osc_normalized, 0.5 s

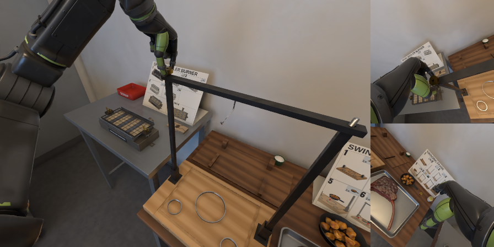R 178 -582 1150, 0 0 -100, 100 -9 0, 96, tips 15 -12 123, 21 106 124, 4 106 125, -13 107 122, -28 104 102. L 513 186 1300, 1 -1 -100, -99 14 -1, 16, tips 16 -25 124, 15 -68 125, 7 -45 69, -10 -42 62, -22 -40 56. Base. Head 16 37. Camera 104 22 1441, 77 21 -60, 27 -96 0

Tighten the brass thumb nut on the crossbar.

[0.000, 0.000, 0.000, 0.000, 0.000, 0.000, -1.00, 0.000, 0.000, 0.000, 0.000, 0.000, 0.000, 0.000, 0.000, 0.000, 0.000, 0.000, 0.000, 0.000, 0.000, 0.000, 0.000, 0.000, 0.000, 0.000, 0.000, 0.000, 1.00, -0.034, -0.039, -0.006, 0.026, 0.043, -0.010, 0.000, 0.000, 0.000, 0.000, 0.000, 0.000, 0.000, 0.000, 0.000, 0.000, 0.000, 0.000, 0.000, 0.000]
